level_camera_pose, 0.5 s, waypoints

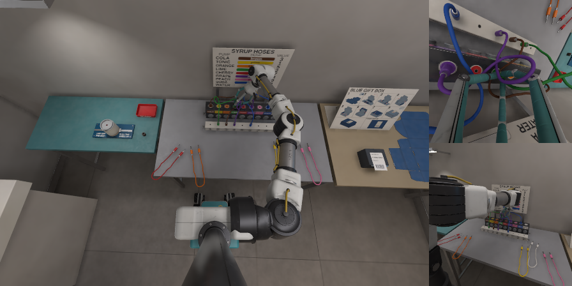R 144 1024 693, -44 90 -6, -87 -41 28, 9, tips 0 -8 198, 9 2 199, -10 12 199. Base. Head 0 68. Camera 1169, 0 93 37, 100 0 0
R536756423456590494413459528009t500500500i500500500m500500500 B500500500 E500500

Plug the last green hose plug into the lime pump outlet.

R535756424480598503404480521030t500486502i509509500m492497501
